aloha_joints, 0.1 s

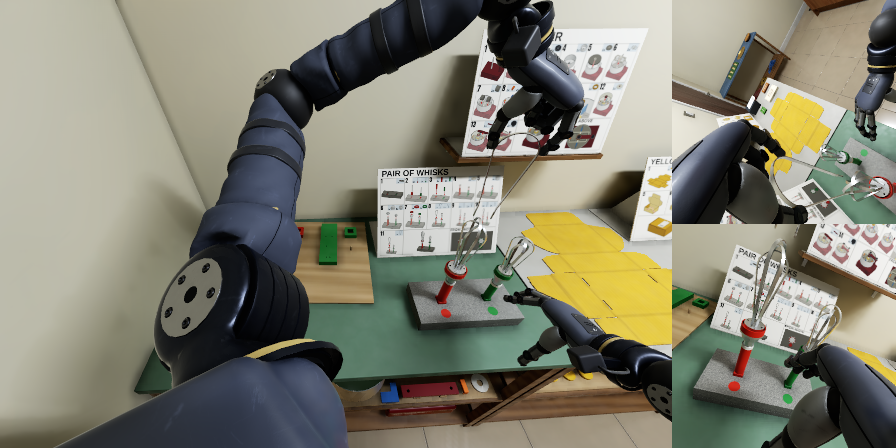R joints 61 21 -74 94 -117 44 -159, 523 110 189, -8 36 -93, 62 75 23, 96, tips 15 -12 123, 21 106 124, 4 106 125, -13 107 122, -28 104 102. L joints 119 60 -85 99 99 -79 -8, 537 272 502, 18 18 -97, -70 72 1, 40, tips 14 -10 125, 15 -84 126, 6 -45 63, -10 -43 56, -22 -42 51. Torso joints 741. Base. Head 61 42. Camera 92 72 680, 36 65 -67, 88 -48 0
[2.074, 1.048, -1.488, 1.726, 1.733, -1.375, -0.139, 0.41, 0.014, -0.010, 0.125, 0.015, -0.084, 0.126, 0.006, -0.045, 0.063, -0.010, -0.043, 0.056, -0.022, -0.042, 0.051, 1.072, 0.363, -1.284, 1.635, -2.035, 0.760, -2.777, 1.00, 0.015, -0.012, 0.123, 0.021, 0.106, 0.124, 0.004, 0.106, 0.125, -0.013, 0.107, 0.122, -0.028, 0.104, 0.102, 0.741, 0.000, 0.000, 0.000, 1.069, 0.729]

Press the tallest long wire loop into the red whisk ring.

[2.004, 1.119, -1.548, 1.840, 1.672, -1.253, -0.112, 0.26, 0.015, -0.021, 0.124, 0.016, -0.073, 0.125, 0.006, -0.045, 0.063, -0.010, -0.043, 0.056, -0.021, -0.041, 0.051, 1.072, 0.363, -1.284, 1.634, -2.034, 0.760, -2.778, 1.00, 0.015, -0.012, 0.123, 0.021, 0.106, 0.124, 0.004, 0.106, 0.125, -0.013, 0.107, 0.122, -0.028, 0.104, 0.102, 0.741, 0.000, 0.000, 0.000, 1.069, 0.729]
